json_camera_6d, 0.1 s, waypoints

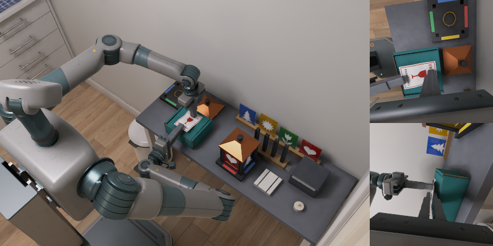R -18 20 1605, 52 -67 53, 3 64 77, 8. L 40 -39 1647, 8 58 81, 63 -66 40, 0. Base. Camera 1405, -7 -58 -81
{"right": {"position": [-0.018, 0.020, 1.605], "rotation": [0.852, 0.389, -0.350, 0.026, 0.637, 0.770], "gripper": 0.008}, "left": {"position": [0.040, -0.039, 1.647], "rotation": [-0.769, -0.484, 0.418, 0.634, -0.660, 0.403], "gripper": 0.000}, "base": [0.000, 0.000, 0.000]}

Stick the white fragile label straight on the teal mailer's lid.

{"right": {"position": [-0.024, 0.025, 1.599], "rotation": [0.847, 0.395, -0.355, 0.027, 0.636, 0.771], "gripper": 0.010}, "left": {"position": [0.040, -0.038, 1.648], "rotation": [-0.769, -0.484, 0.417, 0.634, -0.660, 0.404], "gripper": 0.000}, "base": [0.000, 0.000, 0.000]}
